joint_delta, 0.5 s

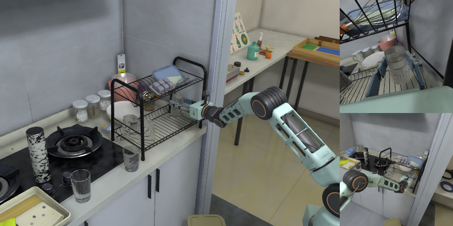R joints 34 55 -19 80 -18 -41 -152, 671 -575 127, 82 -56 -12, -56 -83 1, 58. Torso joints 243. Base. Camera 378 868 860, 20 -86 -48, -97 -25 4

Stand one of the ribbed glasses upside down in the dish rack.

R513599504339504562524490 B500500500
